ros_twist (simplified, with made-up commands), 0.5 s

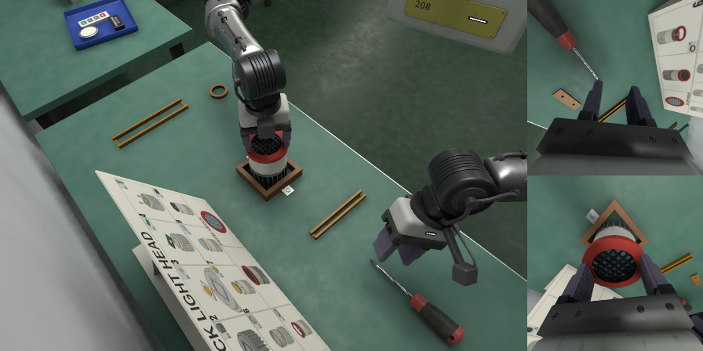R 551 -197 950, 0 0 -100, -66 75 0, 73. L 635 128 941, 38 -18 -91, 52 -77 38, 38. Base. Camera 941 120 1537, -43 -37 -82, -57 82 -7

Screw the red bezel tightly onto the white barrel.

right_twist: {linear: {x: 0.000, y: -0.001, z: -0.007}, angular: {x: 0.01, y: -0.01, z: -1.53}}
right_gripper: {position: 0.073}
left_twist: {linear: {x: 0.000, y: 0.000, z: 0.000}, angular: {x: 0.00, y: 0.00, z: 0.00}}
left_gripper: {position: 0.038}
cmd_vel: {linear: {x: 0.000, y: 0.000}, angular: {z: 0.000}}
